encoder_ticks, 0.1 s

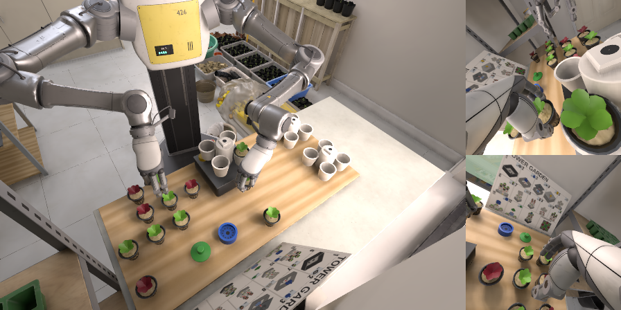R joints 74 63 -86 126 41 -75 98, 628 -187 175, 0 1 -100, 99 -13 0, 67, tips 12 9 134, 25 92 136, 7 93 136, -11 43 71. L joints 60 45 -64 100 68 -52 7, 681 77 104, 0 0 -100, -53 85 0, 39, tips 14 -21 134, 26 -76 135, 6 -76 135, -11 -43 67. Torso joints 697. Camera 1094 -166 795, -59 27 -76, 38 92 3
2894,2760,1069,3477,2519,1197,3162,67,12,9,134,25,92,136,7,93,136,-11,43,71,2731,2559,1317,3183,2821,1461,2133,39,14,-21,134,26,-76,135,6,-76,135,-11,-43,67,697

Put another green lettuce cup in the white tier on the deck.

2894,2759,1069,3477,2519,1196,3162,67,12,9,134,25,93,136,7,93,136,-11,43,72,2771,2585,1342,3228,2856,1413,2162,24,14,-32,132,25,-71,134,6,-71,134,-11,-43,64,697
